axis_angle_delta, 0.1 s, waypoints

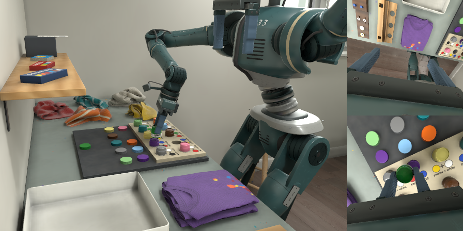R 392 -126 826, 31 -6 -95, -21 -98 0, 37. L 367 303 1161, 0 0 -100, 0 -100 0, 110. Base. Camera 739 903 1213, -35 -89 -30, -93 36 2

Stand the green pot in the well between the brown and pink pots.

right position: -8.1 -1.9 -1.9; rotation: 0.15 0.94 0.31 0.5; gripper: 3.2
left position: 0.0 0.0 -0.1
base: 0.0 0.0 0.0
